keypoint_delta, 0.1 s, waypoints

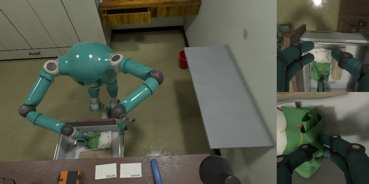R -470 1192 322, 13 99 1, -99 13 -4, 0, tips 0 -13 144, 12 0 145, -12 1 145. L -140 965 335, -1 100 -1, 2 -1 -100, 28, tips 0 23 145, 12 -22 146, -12 -22 147. Base. Camera 1840, -4 85 53, 100 5 0

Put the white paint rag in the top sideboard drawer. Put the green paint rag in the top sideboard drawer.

R483510499507499500508500500t500517491i500487493m500486492 L499500500501500495501500505t500500500i500499500m500500500 B500500500
